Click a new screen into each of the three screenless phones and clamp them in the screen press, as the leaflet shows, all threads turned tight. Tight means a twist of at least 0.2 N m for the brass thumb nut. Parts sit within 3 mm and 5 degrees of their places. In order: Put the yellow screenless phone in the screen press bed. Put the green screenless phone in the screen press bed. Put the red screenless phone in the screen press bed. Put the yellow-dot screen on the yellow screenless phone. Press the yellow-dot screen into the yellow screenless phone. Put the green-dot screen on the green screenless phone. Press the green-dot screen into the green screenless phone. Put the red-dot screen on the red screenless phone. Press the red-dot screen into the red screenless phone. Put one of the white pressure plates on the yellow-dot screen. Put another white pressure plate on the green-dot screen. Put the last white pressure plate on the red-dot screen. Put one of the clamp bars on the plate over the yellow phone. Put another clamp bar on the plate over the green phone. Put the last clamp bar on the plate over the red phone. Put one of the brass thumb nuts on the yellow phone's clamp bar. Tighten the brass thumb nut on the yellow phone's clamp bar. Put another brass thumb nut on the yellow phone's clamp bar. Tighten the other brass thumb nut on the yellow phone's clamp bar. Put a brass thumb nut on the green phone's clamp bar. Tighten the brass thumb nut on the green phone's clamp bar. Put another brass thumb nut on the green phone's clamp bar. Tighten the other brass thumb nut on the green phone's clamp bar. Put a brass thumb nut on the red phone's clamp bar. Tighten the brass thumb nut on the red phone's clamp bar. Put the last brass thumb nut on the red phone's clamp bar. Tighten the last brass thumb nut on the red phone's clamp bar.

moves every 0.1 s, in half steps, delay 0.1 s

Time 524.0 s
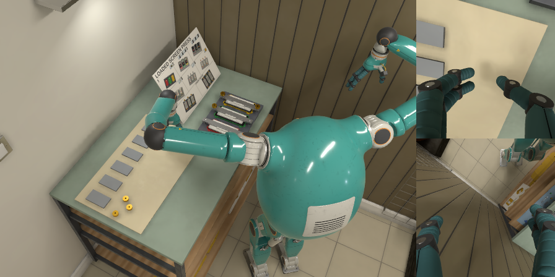C553 R667779538500600500403500477126t500425646i512574647m488574647e726746499 L455842514499600502598501480032t500525645i512475646m488476646e459756444

L431500395498450499500
L430500397500450500500
L430500397501450498500
L430500397501450498500e522474450
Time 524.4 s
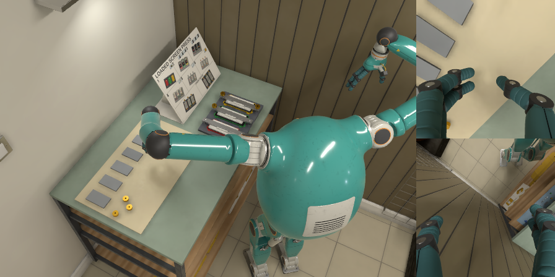C553 R668779538500600500403500477126t500425646i512574647m488574647e726746499 L440842491499600501598500518032t500525645i512475646m488476646e464746430

L430502397498450499500
L431504400498452499500
L432510398498452499500
L436516406500456500500
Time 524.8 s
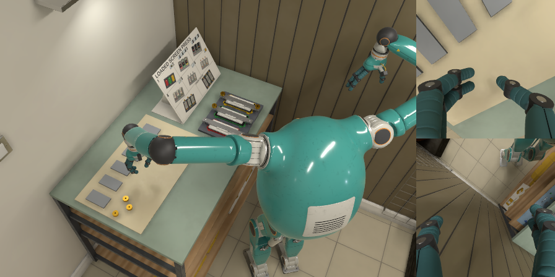C553 R668779538500600500403500477126t500425646i512574647m488574647e726746499 L425843468500600501585500553032t500525645i512475646m488476646e468743423

L442522416500464500500
L452528430500472500500
L463532447500480500500
L473530461500486500500
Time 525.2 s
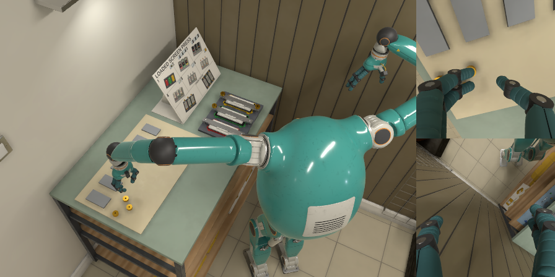C553 R667779538500600500403500477126t500425646i512574647m488574647e726746499 L414849452500600501571499570032t500525645i512475646m488476646e467745423

L483520475499490502500
hold
hold
L500502500
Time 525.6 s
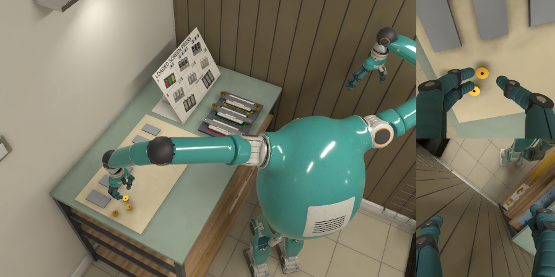C553 R668779538500600500403500477126t500425646i512574647m488574647e726746499 L412851449499600501568500574032t500525645i512475646m488476646e466746424

L503514492498500499500
L505528487497498497500
L503534491
L501532498
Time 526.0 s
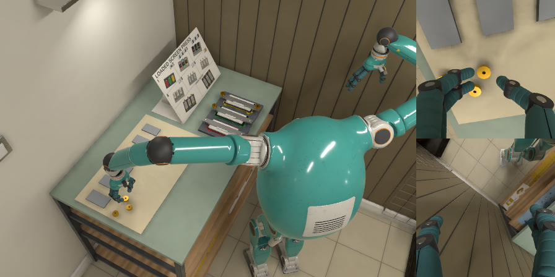C553 R667779538500600500403500477126t500425646i512574647m488574647e726746499 L413856447501600500567500574032t500525645i512475646m488476646e464748426

L501526498
L500522500
L500516500
L500510500
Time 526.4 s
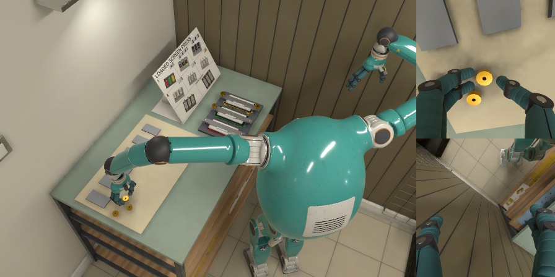C553 R667779538500600500403500477126t500425646i512574647m488574647e726746499 L413861447501600500567500574032t500525645i512475646m488476646e463751429

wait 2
L500500500
hold
Lt500496500i500504500m500503500
Li500505500m500504500
Lt500495500m500504500
